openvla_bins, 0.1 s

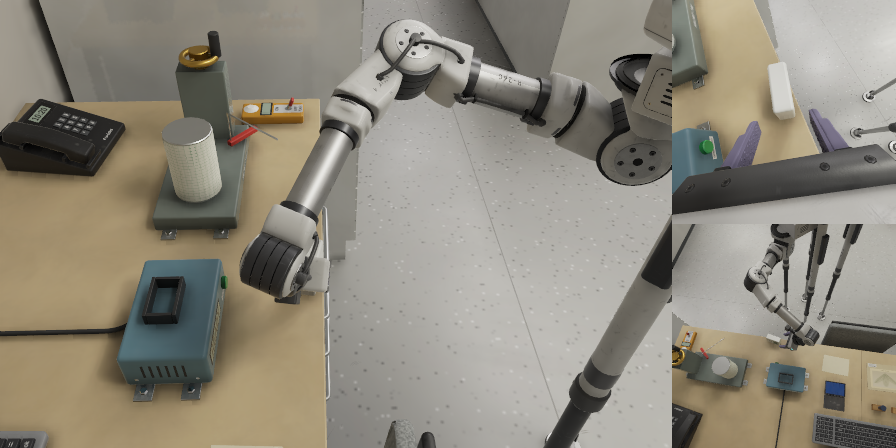R -56 84 921, 10 15 98, 99 9 -11, 66. Camera 765, 0 -73 -68

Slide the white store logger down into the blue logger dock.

129 129 129 134 131 130 147
